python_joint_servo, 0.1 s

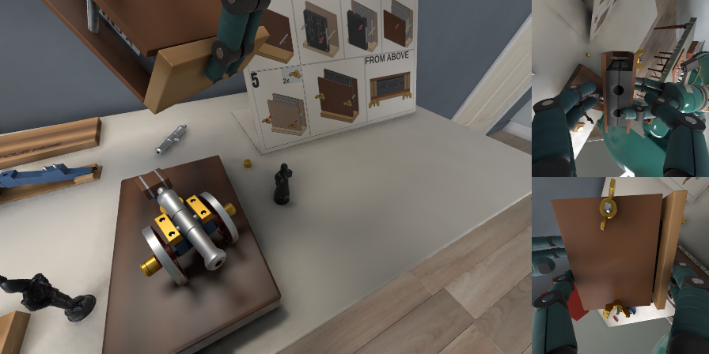R joints 80 28 -54 112 72 -69 -162, 366 152 226, 12 65 -75, -16 -73 -66, 122, tips 0 -71 146, 12 69 147, -12 68 146. L joints 86 85 -75 99 -34 73 -77, 411 215 267, -15 -70 -70, -13 -68 72, 68, tips 0 43 146, 12 -42 146, -12 -42 147. Torso joints 487. Base. Head 15 45. Camera 187 21 226, 68 18 -71, 26 -97 0
right.servo_j([1.390, 0.485, -0.945, 1.960, 1.249, -1.207, -2.832])
right.gripper.move(0.122)
right.move_thumb(0.000, -0.071, 0.146)
right.move_index(0.012, 0.069, 0.147)
right.move_middle(-0.012, 0.068, 0.146)
left.servo_j([1.501, 1.490, -1.310, 1.724, -0.591, 1.280, -1.344])
left.gripper.move(0.068)
left.move_thumb(0.000, 0.043, 0.146)
left.move_index(0.012, -0.042, 0.146)
left.move_middle(-0.012, -0.042, 0.147)
torso.move(0.487)
base.move(0.000, 0.000, 0.000)
head.move(0.263, 0.787)

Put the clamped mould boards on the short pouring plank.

right.servo_j([1.390, 0.488, -0.943, 1.965, 1.248, -1.206, -2.830])
right.gripper.move(0.107)
right.move_thumb(0.000, -0.028, 0.149)
right.move_index(0.012, 0.039, 0.152)
right.move_middle(-0.012, 0.028, 0.149)
left.servo_j([1.473, 1.477, -1.315, 1.767, -0.601, 1.220, -1.334])
left.gripper.move(0.060)
left.move_thumb(0.000, 0.038, 0.146)
left.move_index(0.012, -0.037, 0.146)
left.move_middle(-0.012, -0.037, 0.147)
head.move(0.265, 0.785)
